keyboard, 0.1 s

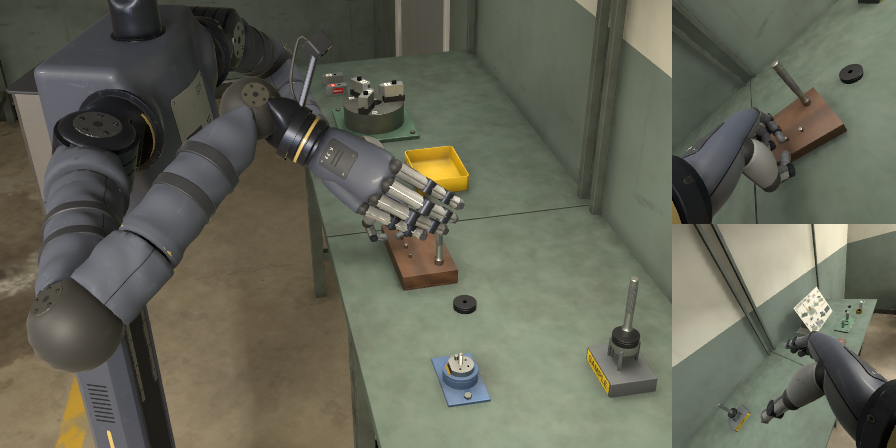R 78 516 909, 72 60 35, 46 -3 -89, 96, tips 15 -12 123, 21 106 124, 4 106 125, -13 107 122, -28 104 102. L 63 965 1489, 6 100 1, -98 6 -18, 5, tips 18 -32 106, 18 -61 108, 7 -43 74, -10 -40 66, -21 -39 59. Base. Camera 1023, -3 53 85, 100 5 0

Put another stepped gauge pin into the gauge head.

L> d7 f3 w11
